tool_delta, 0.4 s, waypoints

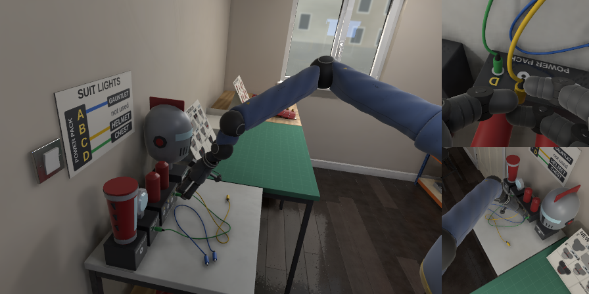R -107 603 906, -54 81 24, -14 19 -97, 0, tips 0 -9 158, 15 18 164, -15 1 157. Base. Camera 707, 3 41 91, 100 -8 0

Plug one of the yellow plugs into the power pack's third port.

R518506533500507500500t500508494i500486492m500497498 B500500500
